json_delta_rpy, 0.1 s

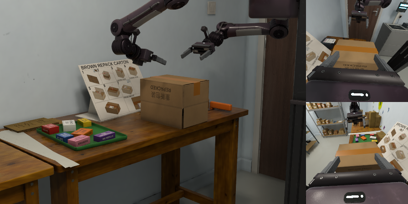R 480 -75 303, 17 91 -38, 98 -18 0, 110. L 530 199 303, -17 -91 -37, -98 18 0, 110. Base. Camera -505 1778 520, 54 -82 -21, -84 -55 0

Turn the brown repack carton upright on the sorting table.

{"right": {"position": {"x": -0.2, "y": 0.6, "z": -5.4}}, "left": {"position": {"x": 0.0, "y": 0.1, "z": -5.1}}}
